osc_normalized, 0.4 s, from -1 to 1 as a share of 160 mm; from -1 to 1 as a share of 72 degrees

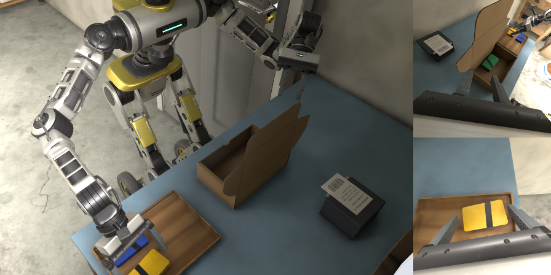R 616 -450 38, 61 15 -77, 24 -97 0, 110. L 523 110 217, 40 -65 -65, -85 -53 0, 40. Base. Camera 979 -585 889, -51 44 -74, 63 77 2

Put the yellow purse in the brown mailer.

[0.075, 0.019, -0.092, 0.000, 0.000, 0.000, -0.99, 0.000, 0.000, 0.000, 0.000, 0.000, 0.000, 0.27, 0.000, 0.000, 0.000]
